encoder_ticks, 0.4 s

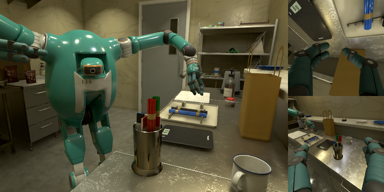R joints -50 134 28 84 43 66 150, 505 -297 351, 39 91 -15, 92 -39 -1, 126, tips 0 -75 146, 12 74 147, -12 74 147. L joints 79 101 -84 111 96 -38 -54, 485 401 170, 49 -20 -85, -7 96 -27, 31, tips 0 25 146, 12 -23 147, -12 -24 147. Torso joints 482. Base. Camera 1012 -350 350, -77 59 -23, 61 80 1
1479,3569,2369,3001,2542,2798,3757,126,0,-75,146,12,74,147,-12,74,147,2945,3199,1090,3310,3136,1613,1432,31,0,25,146,12,-23,147,-12,-24,147,482,0,0,2048

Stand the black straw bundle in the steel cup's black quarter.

1480,3569,2369,3001,2542,2798,3758,126,0,-75,146,12,74,147,-12,74,147,2899,3218,1093,3152,3409,1482,1254,31,0,25,145,12,-24,147,-12,-24,147,482,0,0,2048
